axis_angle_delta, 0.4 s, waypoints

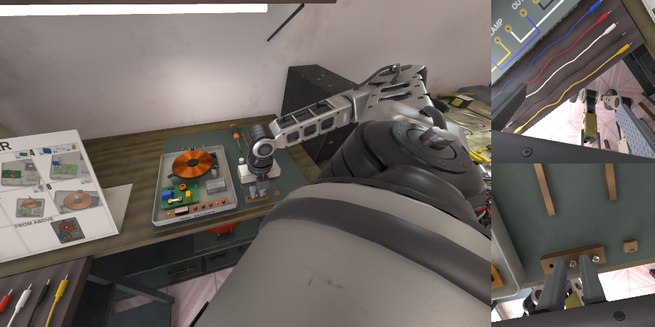R 250 -329 845, 0 0 -100, -60 -80 0, 18. L 403 295 1081, 0 0 -100, 0 -100 0, 110. Base. Head -52 45. Camera 90 -64 1286, 44 -56 -71, -79 -62 0

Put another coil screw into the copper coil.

right position: 0.0 0.0 -0.5; rotation: 0.47 -0.88 0.00 0.1
left position: 0.0 0.0 0.0
